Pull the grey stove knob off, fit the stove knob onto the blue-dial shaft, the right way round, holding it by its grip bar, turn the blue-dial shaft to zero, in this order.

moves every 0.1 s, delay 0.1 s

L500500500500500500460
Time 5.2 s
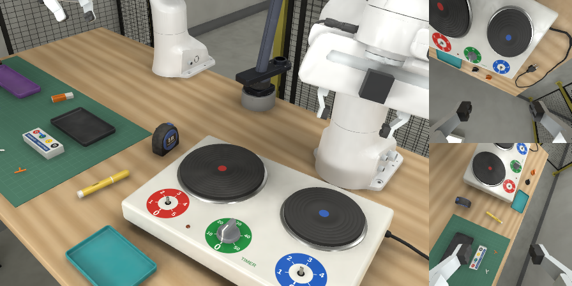C535 R432566449539582459473468409080e464489571 L548582378476596483594519473080e646542470

L496502500501495500460
L491505499504488501460e497484491
L484510499507478502471
L476515499510467502500
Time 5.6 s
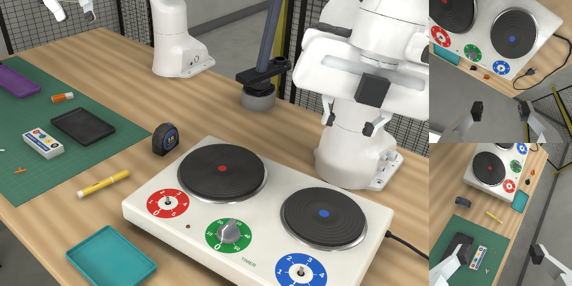C535 R432566449539582459473468409080e464489571 L543585377479596485598522500034e644534466

L470519499511460501500
L468521498511456501500
L467523498511454502500
L466524498510452501500
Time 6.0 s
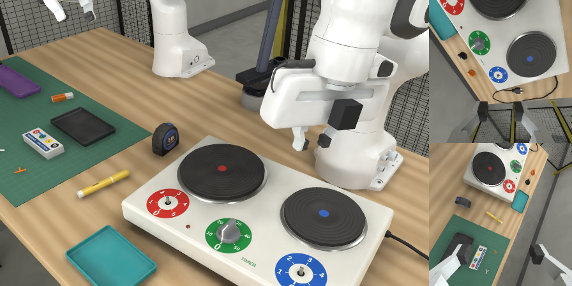C535 R432566448539582459473468409080e464489571 L530593377485598489579518559034e626507453

L467526498509451500500
L467527498509452500500
L468528498508452499500
L470530498506451498500
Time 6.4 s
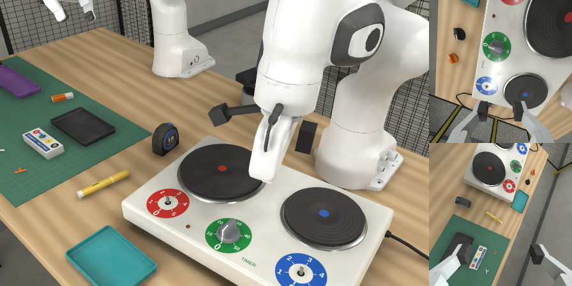C535 R432566449539582459473468409080e464489571 L514607376495600496506505600034e597491440

L473533499505450497500
L476535499505451497500
L481533499503455498500
L487530499501461500500
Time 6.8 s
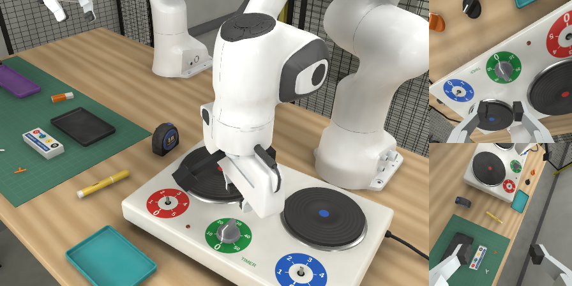C535 R432566448539582459473468409080e464489571 L506620375501600500443500582034e569489431

L493524500500471501500
L497517500499481500500
L498509499499490500500
hold
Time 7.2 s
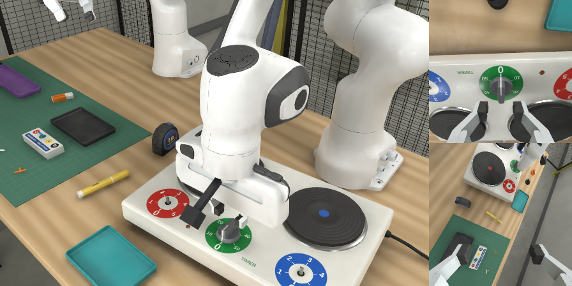C535 R432566449539582459473468409080e464489571 L503628375501600500419501559034e559491427

L500500500500500501500
hold
hold
L500503500
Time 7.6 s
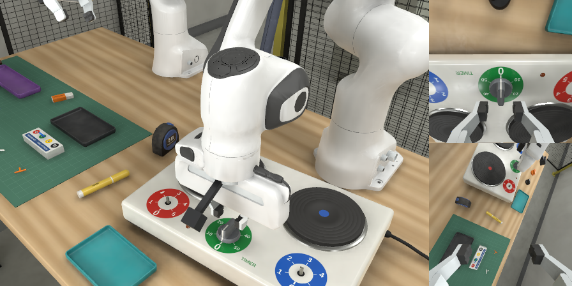C535 R432566449539582459473468409080e464489571 L503628375500600500419500559034e559491427

L500508501
L500513502
L500514501500501500500
L500512500
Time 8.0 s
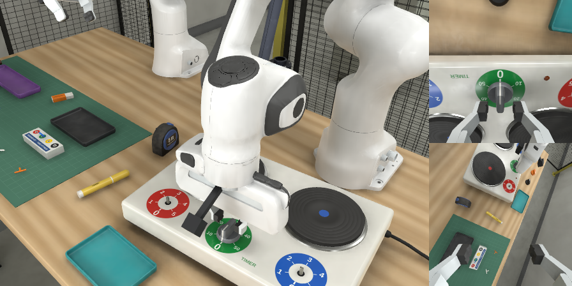C535 R432566448539582459473468409080e464489571 L503633376500600500420500560034e554493425

L500508500
hold
hold
L500501500500500500466
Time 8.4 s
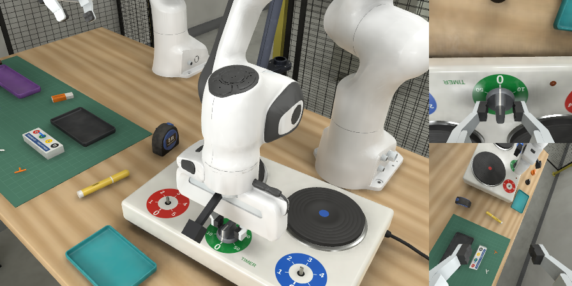C535 R432566449539582459473468409080e464489571 L503635376500600500420500560034e552494425

hold
L500500500
hold
hold
hold
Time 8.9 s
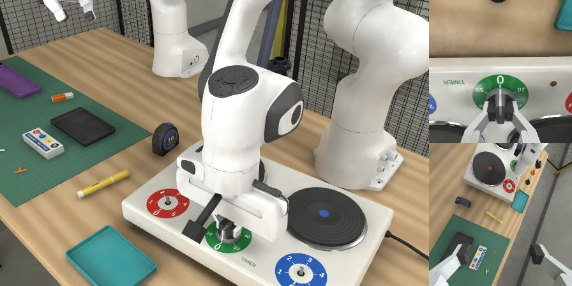C535 R432566448539582459473468409080e464489571 L504635376500600500420500560012e552494424

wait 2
L500498500
L500497500
L500495500
L500494500
L500492500
L500491500
L500490500
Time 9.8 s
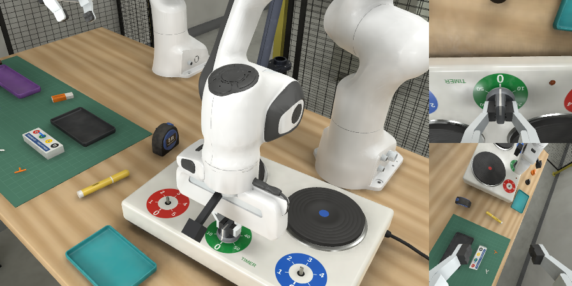C535 R432566448539582459473468409080e464489571 L504634376500600500420500560012e553493425

L500489500
L500490500
L500492500
L500495500
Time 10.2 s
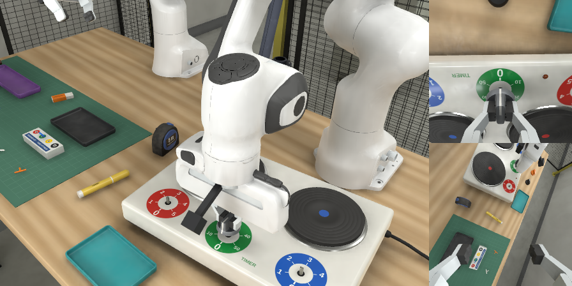C535 R432566449539582459473468409080e464489571 L503629376500600500420500560012e558492427

hold
hold
hold
L502498499500508500500
L505496497500517500500
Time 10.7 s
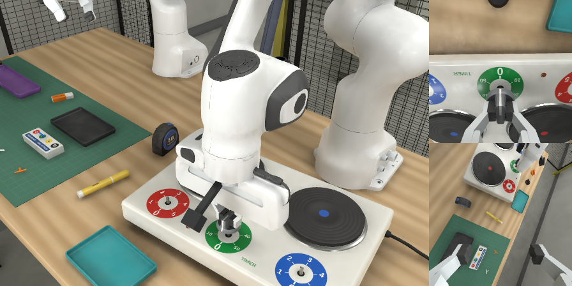C535 R432566448539582459473468409080e464489571 L504629376500600500421500561012e559491427

L508496494500527500500
L511496491500536500500
L514496489500543500500
L516497489499547499500
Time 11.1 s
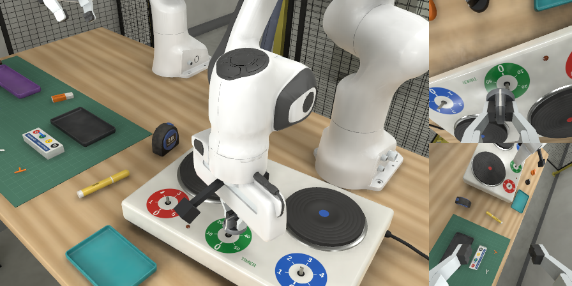C535 R432566449539582459473468409080e464489571 L508627372500600500459500591012e562491427

L517498489499548499500
L516498488500548500500
L516499488500549500500
L516499488500549500500
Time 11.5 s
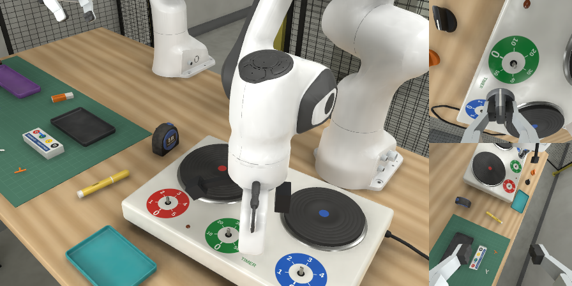C535 R432566449539582459473468409080e464489571 L515626367500600500533500594012e566490427

L516500488500547500500
L516500488499546500500
L516501488499547500500
L515501489500547499500
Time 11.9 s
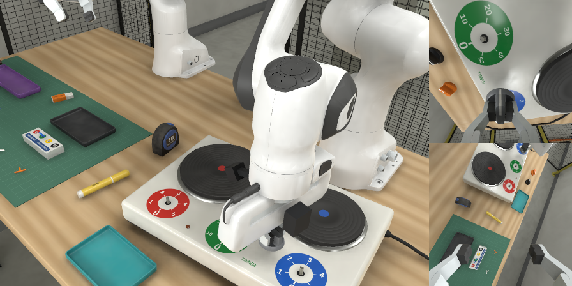C535 R432566449539582459473468409080e464489571 L523626361499600500593501537012e567490426

L515502489500545499500
L515502489500544500500
L514503490500541500500
L511504492499536499500
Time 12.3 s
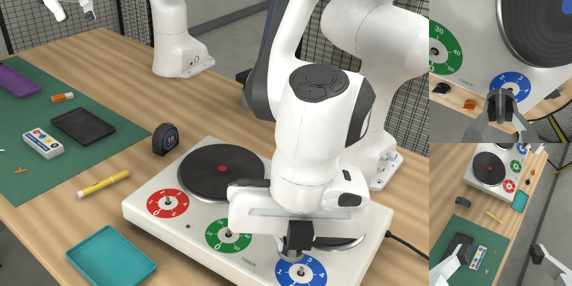C535 R432566449539582459473468409080e464489571 L529627357499600500597501477012e567491424

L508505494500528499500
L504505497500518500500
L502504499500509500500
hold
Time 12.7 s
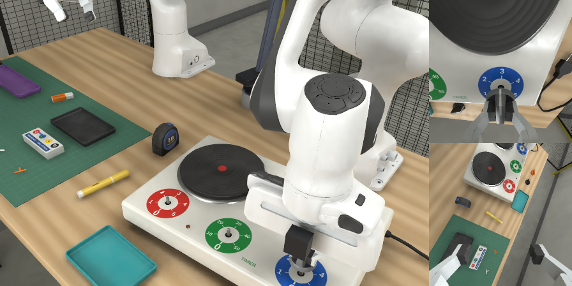C535 R432566448539582459473468409080e464489571 L532629355500600500581500442012e565491422

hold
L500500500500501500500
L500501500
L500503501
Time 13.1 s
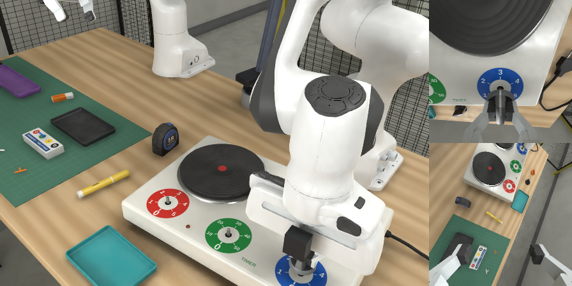C535 R432566449539582459473468409080e464489571 L532629355500600500581500441012e565491422

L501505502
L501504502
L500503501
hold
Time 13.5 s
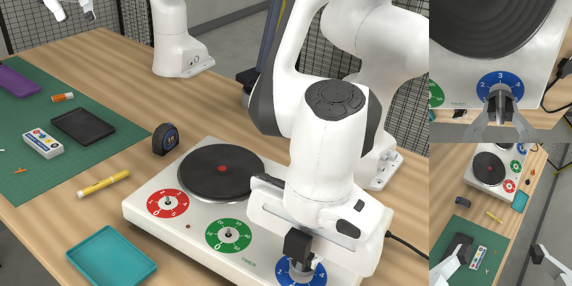C535 R432566449539582459473468409080e464489571 L532631356500600500581500441012e563492421

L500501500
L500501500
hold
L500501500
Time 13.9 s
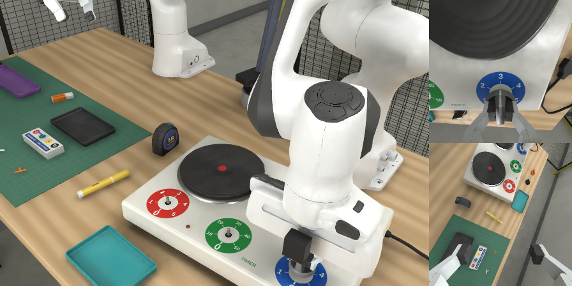C535 R432566449539582459473468409080e464489571 L532631356500600500581500441012e562492421

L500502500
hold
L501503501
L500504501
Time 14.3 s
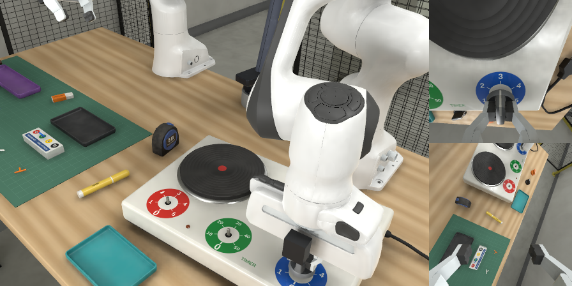C535 R432566449539582459473468409080e464489571 L532632355500600500581500441012e561492421

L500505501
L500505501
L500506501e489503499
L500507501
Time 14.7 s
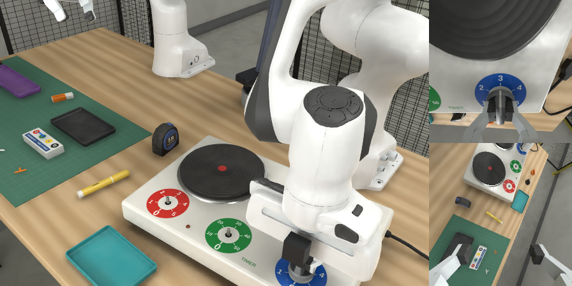C535 R432566449539582459473468409080e464489571 L532633355500600500581500441012e559493420

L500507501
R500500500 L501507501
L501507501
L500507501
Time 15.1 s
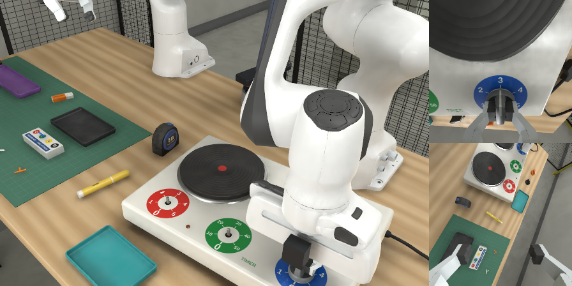C535 R432566449539582459473468409080e464489571 L532634355500600500581500441012e557493420

hold
L500506501
hold
L501507502
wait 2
L500504501
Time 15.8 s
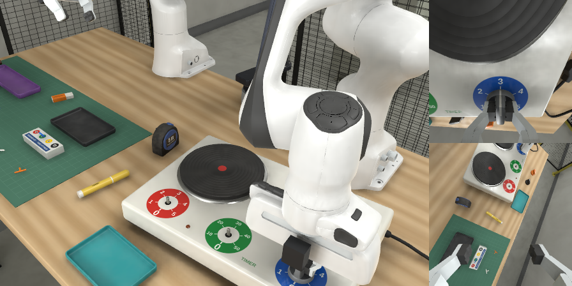C535 R432566449539582459473468409080e464489571 L532635355500600500581500441012e557494420

L500501500500499500500
L500501500500492500500
L500500500500484500500
L499500500500473500500
L499500500500463500500
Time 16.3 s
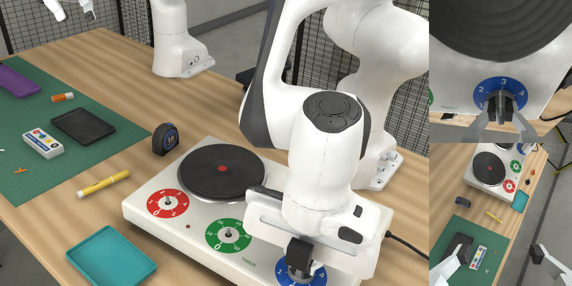C535 R432566449539582459473468409080e464489571 L532635355500600500593500463012e556494420

L499500500500456500500
L499500500500452500500
L498500500500451500500
L498500500500450500500e491501504
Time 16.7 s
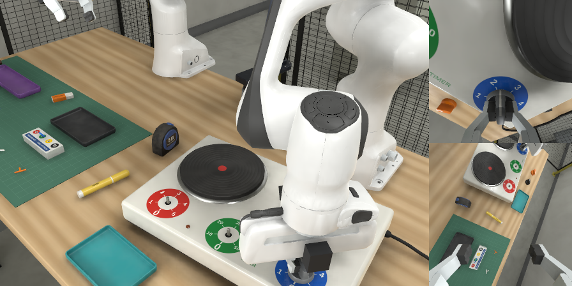C535 R432566449539582459473468409080e464489571 L531635355500600500594500535012e555494421

L498500499500450501500
L498500499500451501500
L499501499500451500500
L499501499500451500500
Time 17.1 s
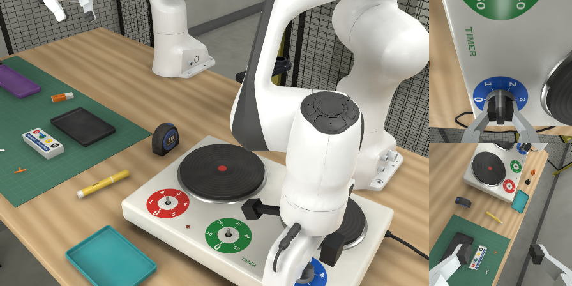C535 R432566449539582459473468409080e464489571 L531635355500600500533500594012e551494422

L499500499499451500500e487503506
L499500498499451500500e485504507
L499500498500451500500e485504507
L500500498500452500500
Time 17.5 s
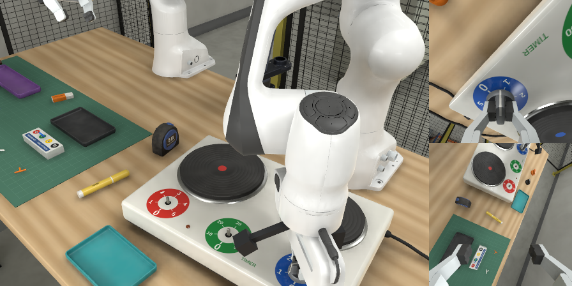C535 R432566448539582459473468409080e464489571 L531635355500600500467500594012e546496425

L500500498499458500500
L500500498499465500500
L500500499500476500500
L500500499500485500500
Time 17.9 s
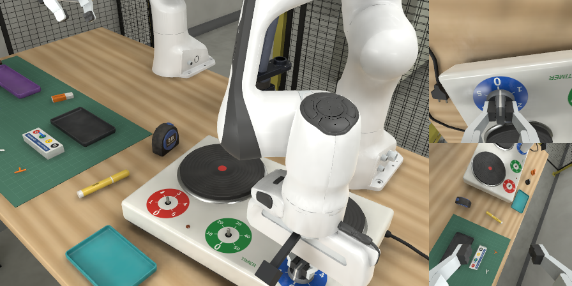C535 R432566449539582459473468409080e464489571 L531635354500600500423500563012e542497428

L500500499500493500500
hold
hold
hold
L500500500500500500500
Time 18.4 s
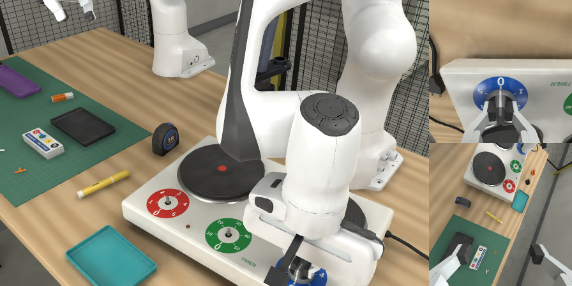C535 R432566449539582459473468409080e464489571 L531635354500600500419500558012e541497428

hold
hold
hold
L500500500500500500523
hold
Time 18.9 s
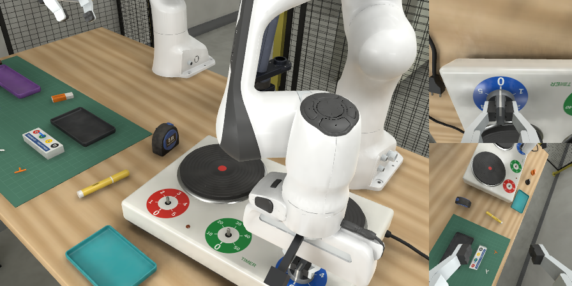C535 R432566449539582459473468409080e464489571 L531635354500600500418500558017e541497428

hold
hold
L500499500
L500495499
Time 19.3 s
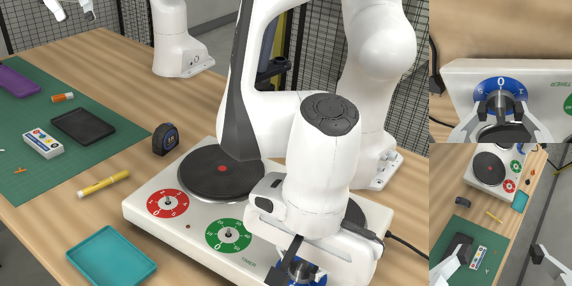C535 R432566449539582459473468409080e464489571 L531634354500600500418500558035e541497428

L499490499
L499485499
L500481500499501500500e516492514
L501477500e507495525
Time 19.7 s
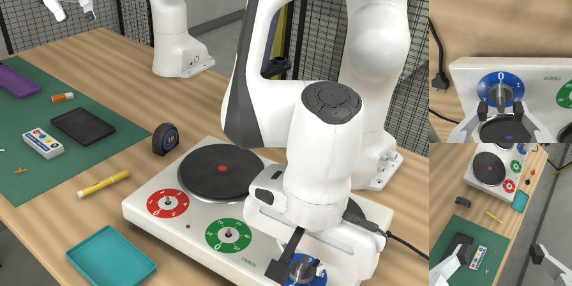C535 R432566449539582459473468409080e464489571 L531627354500600499419500559035e548494432

L500475500498500501500e496499534
L500470499496500502500
L499465500495500503500
L499464499494500503500
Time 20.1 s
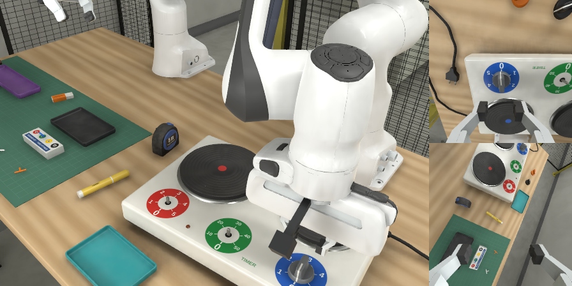C535 R432566448539582459473468409080e464489571 L531615354497600494419501558035e545494450

L499467499493500503500
L499474499494500502500
L500481499496500502500
L500489500498500501500
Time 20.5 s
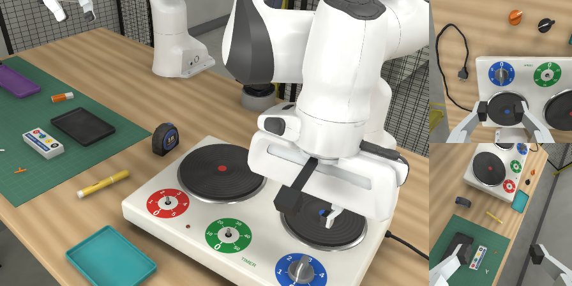C535 R432566449539582459473468409080e464489571 L531603354492599485419503558035e544498465

L500496500
hold
hold
hold
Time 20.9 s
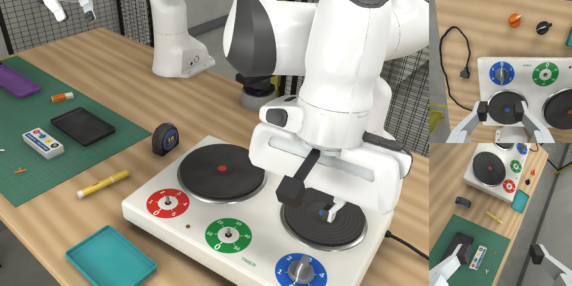C535 R432566449539582459473468409080e464489571 L531602354493599485419503558035e544499466

hold
hold
hold
hold
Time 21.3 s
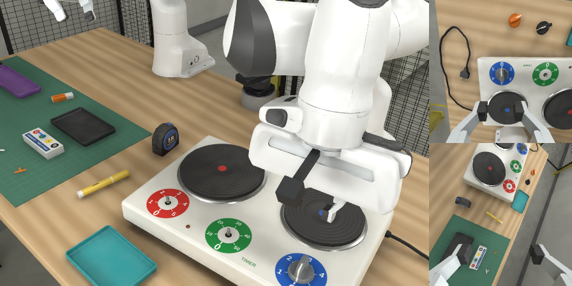C535 R432566449539582459473468409080e464489571 L531602354493599485419503558035e544499466

hold
hold
hold
hold
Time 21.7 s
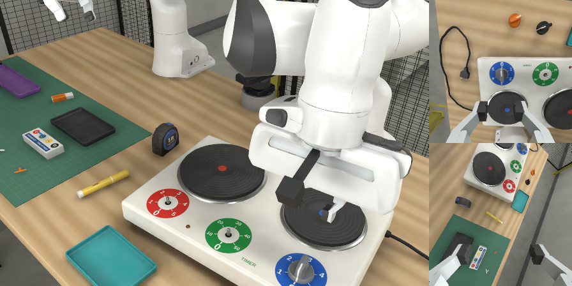C535 R432566449539582459473468409080e464489571 L531602354493599485419503558035e544499466

done
